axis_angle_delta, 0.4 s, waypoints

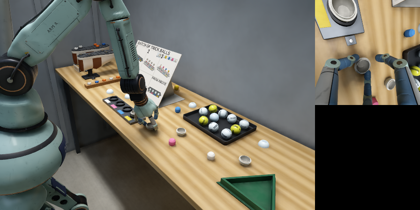R 445 42 30, 38 26 -89, 86 -45 23, 46, tips 0 -31 147, 26 15 147, -27 16 147. Base. Camera 147 -823 585, 31 83 -46, 94 -35 0

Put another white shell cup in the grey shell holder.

position: -0.6 1.3 3.6; rotation: 0.12 -0.27 0.95 2.5; gripper: 2.1; thumb: 0.0 1.0 -0.4; index: -1.0 -0.6 -0.5; middle: 1.2 -0.9 -0.5
base: 0.0 0.0 0.0
